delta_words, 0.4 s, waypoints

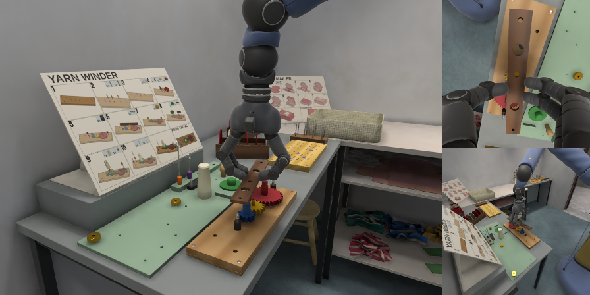R 71 263 628, -2 100 0, -95 -2 31, 26, tips 0 -25 160, 15 23 160, -15 23 160. Base. Camera 373, 0 29 96, 100 0 0

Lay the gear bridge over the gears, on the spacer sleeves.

R right 16 down 25 away 20 cw 10 tipright 1 close 15t500509496i500492497m500492497 B500500500
